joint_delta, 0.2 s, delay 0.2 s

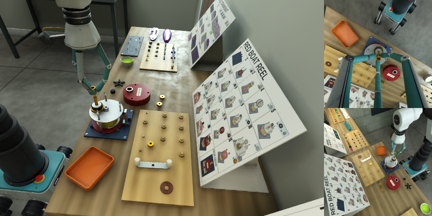R joints 136 25 -112 128 118 -68 -1, 439 -9 153, 0 0 -100, -1 100 0, 11, tips 0 -12 199, 12 7 199, -9 5 199. Torso joints 260. Base. Camera 662 -470 530, -2 73 -68, 99 8 6

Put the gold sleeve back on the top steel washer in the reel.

R484496484511470518515489t501504499i490495497m508497497 B500500500
